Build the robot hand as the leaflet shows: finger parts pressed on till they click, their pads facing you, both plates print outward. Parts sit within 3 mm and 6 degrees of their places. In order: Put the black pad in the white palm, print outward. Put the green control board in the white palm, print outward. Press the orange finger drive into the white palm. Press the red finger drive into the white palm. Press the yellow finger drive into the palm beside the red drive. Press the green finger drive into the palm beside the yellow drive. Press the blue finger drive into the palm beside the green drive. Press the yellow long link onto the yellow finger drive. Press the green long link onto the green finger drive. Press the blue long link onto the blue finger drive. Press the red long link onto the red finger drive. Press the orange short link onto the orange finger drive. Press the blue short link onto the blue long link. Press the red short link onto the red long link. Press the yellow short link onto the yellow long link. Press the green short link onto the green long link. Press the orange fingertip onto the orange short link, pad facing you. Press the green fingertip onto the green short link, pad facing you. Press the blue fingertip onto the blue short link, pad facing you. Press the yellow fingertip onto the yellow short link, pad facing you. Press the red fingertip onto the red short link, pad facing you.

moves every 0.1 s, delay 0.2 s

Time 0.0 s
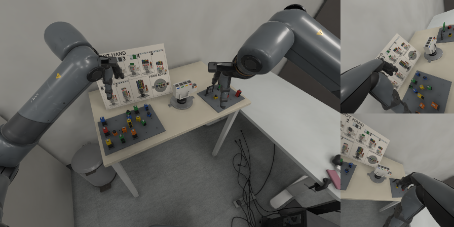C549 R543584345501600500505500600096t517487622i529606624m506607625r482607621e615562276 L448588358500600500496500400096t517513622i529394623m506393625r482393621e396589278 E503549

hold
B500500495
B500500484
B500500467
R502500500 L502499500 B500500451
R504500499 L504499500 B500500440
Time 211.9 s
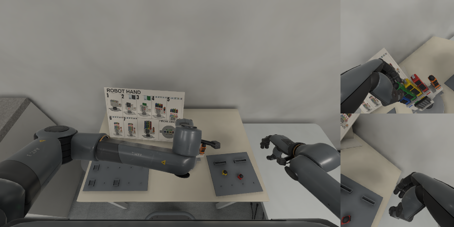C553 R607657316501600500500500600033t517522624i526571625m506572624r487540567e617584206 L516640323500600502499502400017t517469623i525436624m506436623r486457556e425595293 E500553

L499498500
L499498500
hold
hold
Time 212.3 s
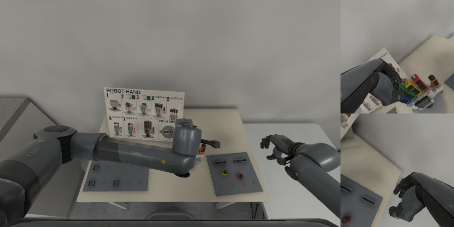C553 R607657316500600500500500600033t517522624i526571625m506572624r487540567e616584205 L516639322499600501499501400017t517469623i525435624m506436623r486457556e425595292 E500553

Lt501487496i499507498m500506498
L500500501t499500500i500501500m500501500
Lt500501500i500499500m500499500
Lt500501500i500498500m500498500
Lt500501500i500497500m500497500
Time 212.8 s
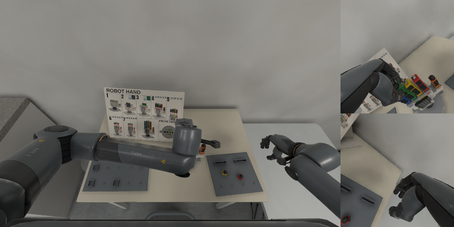C553 R607657316501600500500500600033t517522624i526571625m506572624r487540567e617584206 L516639323499600501499501400021t517472623i525434625m506434624r486457556e425595292 E500553

L499497499500499500500t500502500i500497500m500497500
L494485499500497500500t500506500i500496500m500496500r500502504e498496503
L486477498500493500500t500506500r500503506e493494502
L467489496500488500500t500504500i500498500r500502507e480499492
L451508495500484500500i500499500m500499500r500501506e467505480
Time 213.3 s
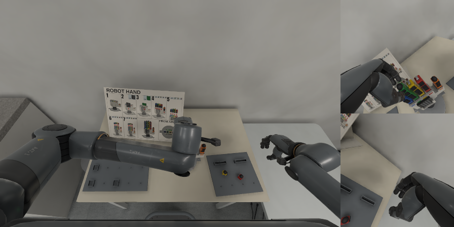C553 R607657316500600500500500600033t517522624i526571625m506572624r487540567e616584205 L513634322499600502504502400030t517477623i526430625m506430624r487459560e423594293 E500553

L448528494500481500500i500499500m500499501r500500504e467509474
L453541495500480500500e474510473
L458549496499481500500r500500501e480511473
L461551496499481500500r500500501e484511474
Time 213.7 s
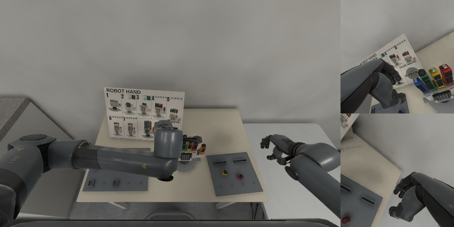C553 R607656316501600500500500600033t517522624i526571625m506572624r487540567e617584206 L492643320500600501531501405033t517478623i526429625m506429625r487460566e411597283 E500553

L462551496500481500500e487511475
L462550496500481500500e490510476
L461549496500481500500e493509478
L463548496500482500500e496509481
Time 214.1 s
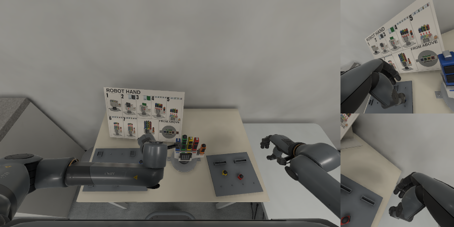C553 R607657316500600500500500600033t517522624i526571625m506572624r487540567e617584205 L473669318500600500560500420033t517478623i526428625m506429625r487460567e404602272 E500553

L474543497500486500500e501510486
L486535498500490500500e506510492
L494520499
L499507500
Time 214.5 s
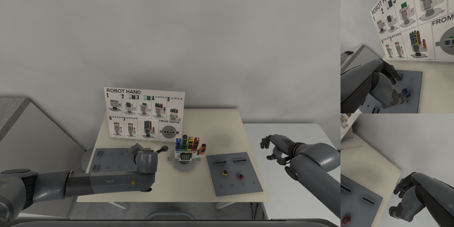C553 R607656316501600500500500600033t517522624i526571625m506572624r487540567e617584205 L463686317500600500574500433033t517478623i526428625m506429625r487460567e405606265 E500553

hold
L500499500
hold
hold
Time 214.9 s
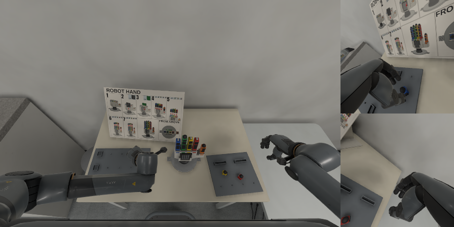C553 R607656316501600500500500600033t517522624i526571625m506572624r487540567e617584206 L463686317500600500574500433033t517478623i526428625m506429625r487460567e405606265 E500553

L499509500
L498517499500501500500
L498520499500502500500
L499519500t500498500i500502500m500503500
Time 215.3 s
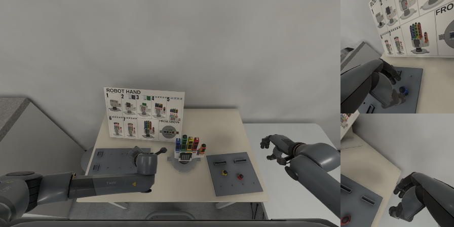C553 R607656316501600500500500600033t517522624i526571625m506572624r487540567e617584205 L462690317500600500573500432033t517478623i526428625m506429625r487460567e406607265 E500553

L500512500t500492500i499508500m500509500
Lt500489500i499511500m500511500
Lt500497500i500501500m500502499
Lt501493498i500502499m500502498r500500498
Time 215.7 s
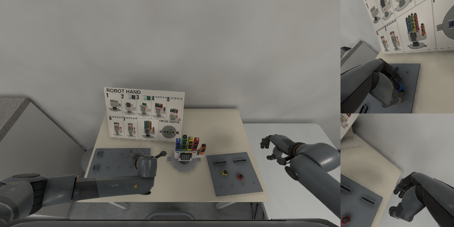C553 R607656316501600500500500600033t517522624i526571625m506572624r487540567e617584205 L462695317500600500573500431020t516472624i525435625m506436625r487460567e408608264 E500553

Lt502488496i500504498m500504497r500500497
L500497500m500506498
L503484500500503500500i500506498m500506498r500500497e494493504
L508468501500507500500t501491498r500500497e489488507
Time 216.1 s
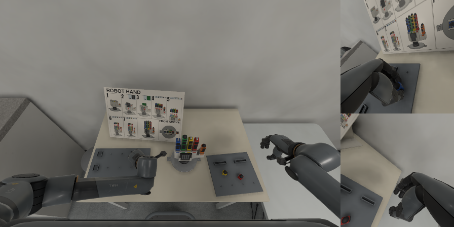C553 R607656316501600500500500600033t517522624i526571625m506572624r487540567e617584205 L463694317500600500572500431019t517470623i525434624m506436624r487460564e407608264 E500553

L517456503500512500500t500490498e490486511
L526450504500516500500r500500497e493486514
L530448504500518501500e497486517
L531447503500519501500e500487519
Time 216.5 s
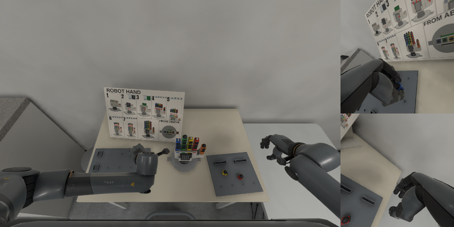C553 R607657316501600500500500600033t517522624i526571625m506572624r487540567e617584206 L470677318500600501560500420019t517471623i525435624m506436624r487460561e403603269 E500553

L532447503500519500500r500499497e501486520
L532446504500519500500e504486521
L532447504500518500500e507486522
L534449504500518500500e512486524
